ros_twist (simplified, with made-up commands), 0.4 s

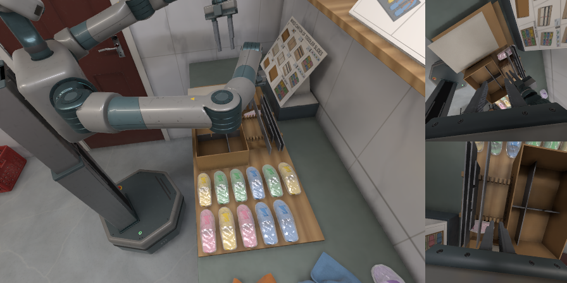R 673 -340 979, -1 1 -100, -86 51 1, 13. L 695 -164 1189, -14 -36 -92, 61 -77 21, 48. Base. Camera 138 -887 1631, 33 56 -76, 80 -59 -8

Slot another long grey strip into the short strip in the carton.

right_twist: {linear: {x: 0.073, y: -0.051, z: -0.019}, angular: {x: -0.01, y: 0.00, z: -0.02}}
right_gripper: {position: 0.013}
left_twist: {linear: {x: 0.000, y: 0.000, z: 0.000}, angular: {x: 0.00, y: 0.00, z: 0.00}}
left_gripper: {position: 0.048}
cmd_vel: {linear: {x: 0.000, y: 0.000}, angular: {z: 0.000}}
